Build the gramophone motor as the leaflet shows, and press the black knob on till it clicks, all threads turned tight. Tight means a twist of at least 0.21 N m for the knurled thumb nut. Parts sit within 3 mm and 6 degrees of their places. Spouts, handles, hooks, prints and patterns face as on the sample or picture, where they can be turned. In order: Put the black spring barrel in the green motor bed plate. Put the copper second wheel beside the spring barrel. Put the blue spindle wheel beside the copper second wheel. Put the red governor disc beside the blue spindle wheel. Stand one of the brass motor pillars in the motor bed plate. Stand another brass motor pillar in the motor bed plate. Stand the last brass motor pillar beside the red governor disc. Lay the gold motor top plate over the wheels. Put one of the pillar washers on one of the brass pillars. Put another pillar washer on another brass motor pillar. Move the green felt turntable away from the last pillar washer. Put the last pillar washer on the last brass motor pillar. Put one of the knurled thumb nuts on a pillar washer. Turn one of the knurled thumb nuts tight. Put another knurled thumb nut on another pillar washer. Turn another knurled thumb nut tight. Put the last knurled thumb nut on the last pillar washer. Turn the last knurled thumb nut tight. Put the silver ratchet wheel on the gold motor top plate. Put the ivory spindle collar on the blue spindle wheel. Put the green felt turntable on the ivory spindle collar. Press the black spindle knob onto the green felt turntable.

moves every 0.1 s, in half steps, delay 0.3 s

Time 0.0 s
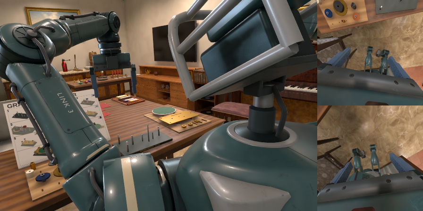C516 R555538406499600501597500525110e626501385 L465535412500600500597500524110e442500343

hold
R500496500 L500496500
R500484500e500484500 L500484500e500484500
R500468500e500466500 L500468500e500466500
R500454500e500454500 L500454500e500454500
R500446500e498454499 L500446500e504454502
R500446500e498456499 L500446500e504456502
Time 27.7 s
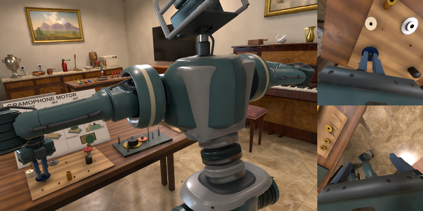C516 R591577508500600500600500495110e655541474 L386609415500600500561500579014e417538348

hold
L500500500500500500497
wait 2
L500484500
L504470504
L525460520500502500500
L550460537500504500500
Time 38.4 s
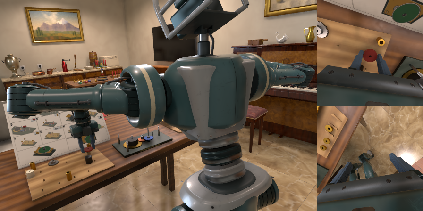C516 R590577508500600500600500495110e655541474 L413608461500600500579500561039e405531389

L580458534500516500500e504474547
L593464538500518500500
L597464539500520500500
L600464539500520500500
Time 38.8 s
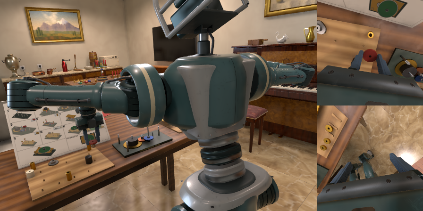C516 R591577508500600500600500495110e655541474 L424599465500600500584500555039e406526394

L597466539500520500500
L598466540501520499500e524476578
L597466539500520497500e530472578
L597466539500520500500
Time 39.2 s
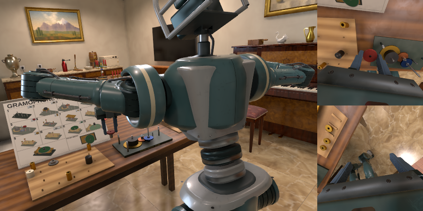C516 R590577508500600500600500495110e655541474 L444592473499600500591501542039e408522409

L597468539500520500500
L597468539500520500500
L598478540501522499500e554484578
L594496539501524499500e558492576
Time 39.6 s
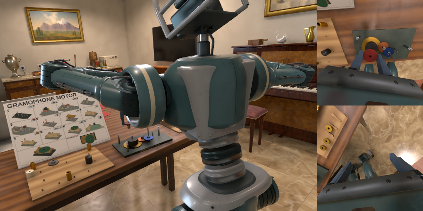C516 R590577508500600500600500495110e655541474 L465585481499600500596501528039e416517426

L575532530500516500500e547514564
L551562519500508500500e537528549
L523562510
L507544504
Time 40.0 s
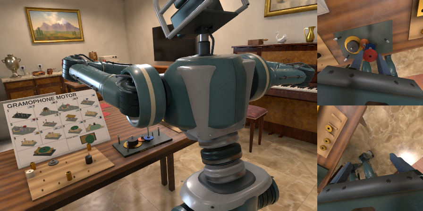C516 R591577508500600500600500495110e655540474 L484585488499600500599501514039e427516441

L500522500
hold
hold
L500500500
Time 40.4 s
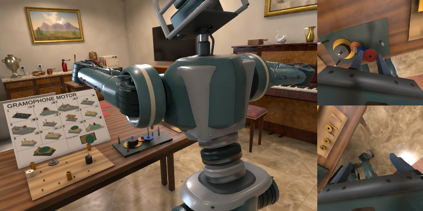C516 R590577508500600500600500495110e655541474 L487595490500600500599500513039e430521445

hold
L500506500
L500512500
L500514500
L500512500
L500512500
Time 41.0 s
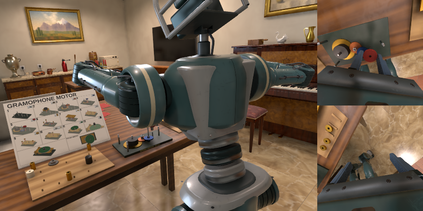C516 R591577508500600500600500495110e655541474 L487596490500600500599500513039e430522445

L500512500
L500518500
L499524499
L499532499
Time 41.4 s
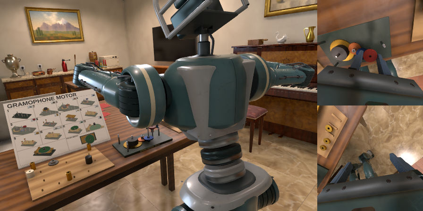C516 R590577508500600500600500495110e655541474 L487599490500600500599500513039e430523446

L500536500
L501532499
L500520500
L500508500
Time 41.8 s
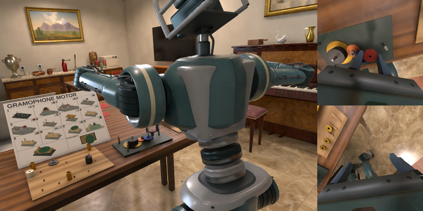C516 R590577508500600500600500495110e655541474 L487605490500600500599500513039e430527447

hold
hold
L500502500500500500510
hold
hold
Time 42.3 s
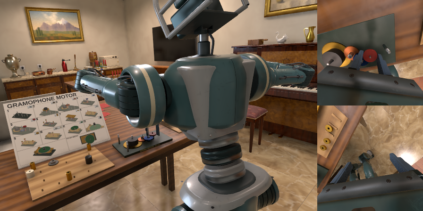C516 R590577508500600500600500495110e655541474 L487608490499600500599500513039e430528447

hold
L500490500
L500476500
L499452499e497466492
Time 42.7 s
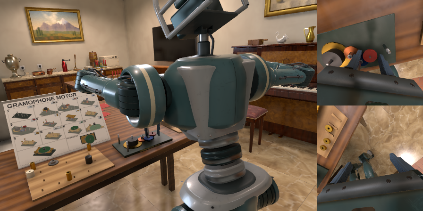C516 R591577508500600500600500495110e655541474 L487608490499600500599500513049e430529447

L494430497
L483418492500498500496
L464422484
L441440473499492499496
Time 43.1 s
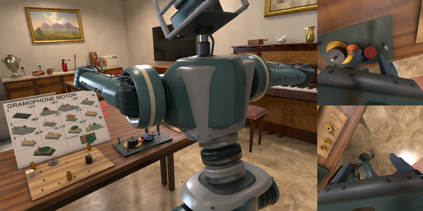C516 R591577508500600500600500495110e655541474 L487599489499600500599501513049e429523445

L419462465499484499500e447482428
L404484457500480500496e441490413
L398502454500482500500e445502408
L397512453499484501496
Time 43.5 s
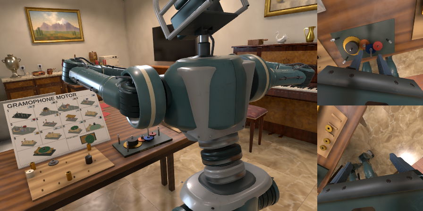C516 R591577508500600500600500495110e655541474 L475586484500600500598500519042e421517434

L398514454499484501500
L398514454499484501500
L398514454500484500500
L398514454500484500500e483516415
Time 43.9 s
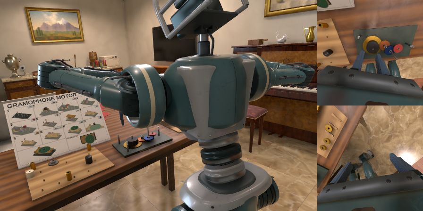C516 R590577508500600500600500495110e655541474 L454587475500600500595500531034e410519414

L398514454499482501500
L397512456499482501500
L398512454500484500500
L398512454500484500500
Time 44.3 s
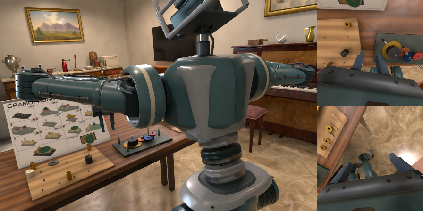C516 R590577508500600500600500495110e655541474 L432590465500600500591500542034e406523396

L400512456499484501500
L397512456499482501500
L397512453499482501500
L397512453500484500500e507506466
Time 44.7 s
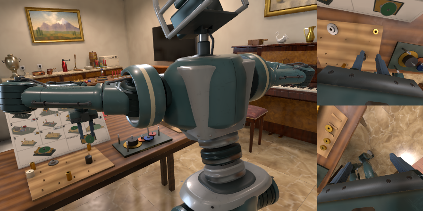C516 R591577508500600500600500495110e655541474 L411592456501600500585499553034e406528381

L398514454500484500500e504502477
L400512456500484503500
L400512456500484503500
L403514456499484501500
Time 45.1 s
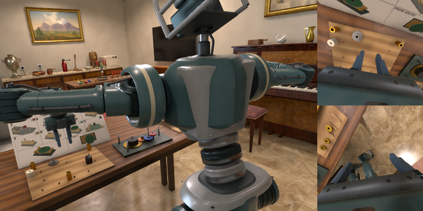C516 R591577508500600500600500495110e655541474 L390595446501600500578499563034e407529374

L409520458499484501500
L429526468499488501500
L461530484
L486526495501498501500
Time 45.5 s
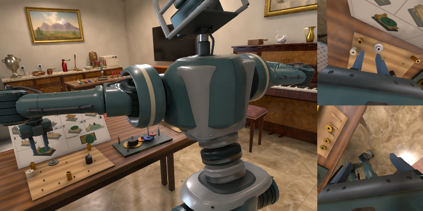C516 R590577508500600500600500495110e655541474 L369598437501600500570500572034e407531373

L497514500
hold
hold
L500506503
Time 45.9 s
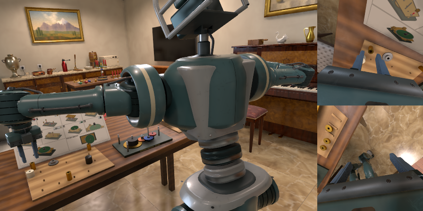C516 R590577508500600500600500495110e655541474 L364603435500600500568499574034e407532375

L499516507
L497524506
L497530503
L500530500
L501528501
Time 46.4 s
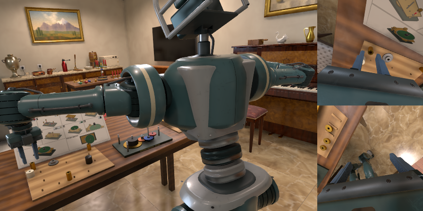C516 R591577508500600500600500495110e655541474 L364605436500600501568500573034e406532377

L500518500
hold
hold
L500498500500500500496
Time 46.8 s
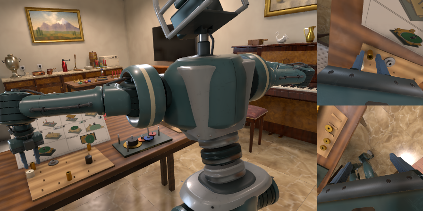C516 R590577508500600500600500495110e655541474 L364611436500600500568500574034e406534378

hold
L500500500500500500496
hold
L500500500500500500496
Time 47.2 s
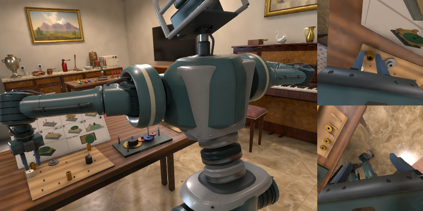C516 R590577508500600500600500495110e655541474 L364612436500600500568500574030e406534378

hold
L500500500500500500496
hold
L500500500500500500496
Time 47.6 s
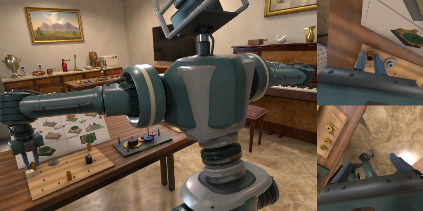C516 R590577508500600500600500495110e655541474 L364612436500600500568500574023e406534378

hold
L500500500500500500496
hold
hold
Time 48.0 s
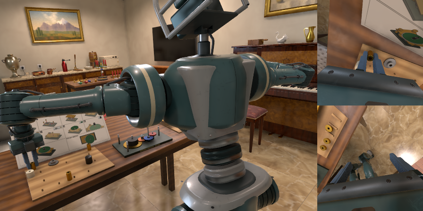C516 R591577508500600500600500495110e655541474 L364612436500600500568500574017e406534378

hold
L500486500
L506470503e503488494
L532462510500502500500e505486483
L565464518500504500500e506490473
L588470522500504500500
L601476526499504499500
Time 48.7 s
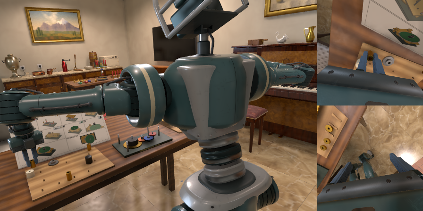C516 R590577508500600500600500495110e655540474 L366607437500600501568500573017e406532376

L603482526499506499500
L605482527501506499500
L606482525501506499500
L606482525500506497500
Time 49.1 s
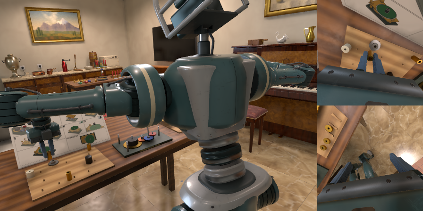C516 R590577508500600500600500495110e655541474 L386602442499600500571501571017e408531371

L605482527500506497500e497490519
L605482527e495484530
L605480527500504500500e494482540
L605482527500506500500e492482544
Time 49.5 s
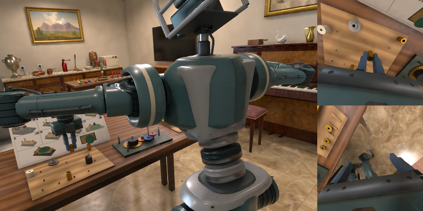C516 R590577508500600500600500495110e655541474 L408598447500600500574500568017e407531372

L605482527500506500500
L605480527500506497500
L605482524500506497500
L603482526501506499500e504472579
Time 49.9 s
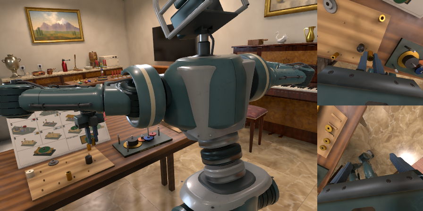C516 R590577508500600500600500495110e655541474 L430594452499600500576501565017e406527382

L599488524500506500500
L588494522
L557510514500502497500
L527524506
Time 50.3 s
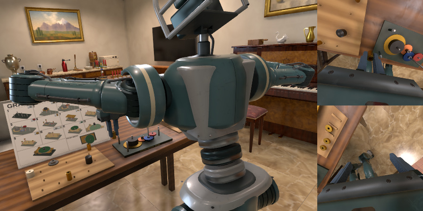C516 R591577508500600500600500495110e655541474 L451591457499600500579501562017e407522399

L507520501
L501508501
hold
hold
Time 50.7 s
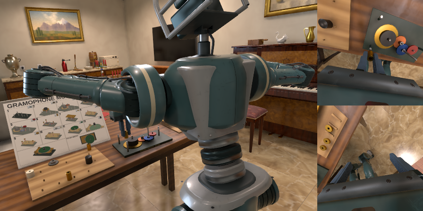C516 R590577508500600500600500495110e655541474 L459594459500600500579500561017e408522407

L497506500
L499514501
L499516501
L500514500
L500512500
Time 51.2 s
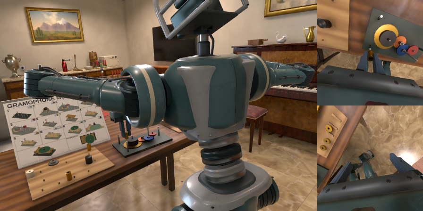C516 R591577508500600500600500495110e655541474 L459595459500600500579500561017e408523407

L500512500
L500516500
L500520500
L500524500
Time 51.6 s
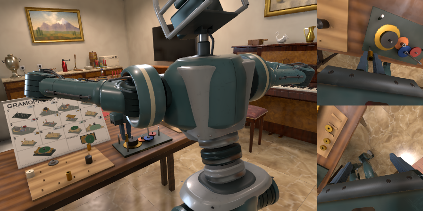C516 R590577508500600500600500495110e655541474 L459598460500600500579500561017e408524408

L500528500
L500536500
L500540500e504510514
L499536499e503508511
